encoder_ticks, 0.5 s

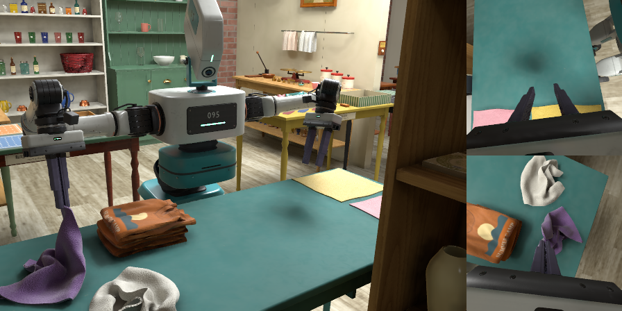R joints 103 89 -74 89 -91 105 -11, 397 -574 941, 23 -1 -97, 18 -98 6, 2. L joints 105 71 -84 117 -68 84 -42, 409 233 914, 13 -36 -92, -99 -2 -13, 50. Torso joints 211. Base. Camera 1396 -782 1350, -79 55 -29, 57 82 2
3224,3058,1202,3058,1012,3247,1922,2,3241,2855,1089,3374,1275,3004,1574,50,211,0,0,2048

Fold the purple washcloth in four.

3302,3030,1318,3021,988,3278,1740,0,3221,2868,1098,3340,1323,2984,1525,50,211,0,0,2048
